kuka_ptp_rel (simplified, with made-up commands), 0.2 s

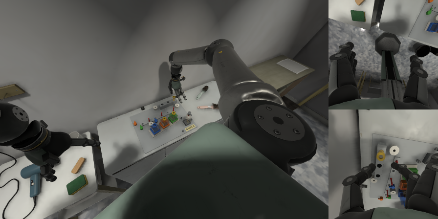R joints 88 50 -124 58 -59 17 -78, 570 -519 131, -1 1 -100, -100 -3 1, 36, tips 0 -27 144, 23 102 129, 0 26 146, -23 101 130. L joints 122 33 -107 131 -73 21 -83, 392 124 381, 0 0 -100, 0 -100 0, 126, tips 0 76 145, 23 -74 147, 0 -74 147, -23 -74 147. Torso joints 882. Base. Head -39 53. Camera 114 -49 800, 46 -38 -80, -63 -78 0

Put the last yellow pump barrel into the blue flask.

R: PTP_REL {A1 -1.78, A2 -1.69, A3 -0.46, A4 -4.14, A5 1.12, A6 1.95, A7 -1.28}
R: GRIP(36.2)
L: PTP_REL {A1 0.02, A2 0.01, A3 0.04, A4 0.11, A5 0.01, A6 -0.01, A7 0.10}
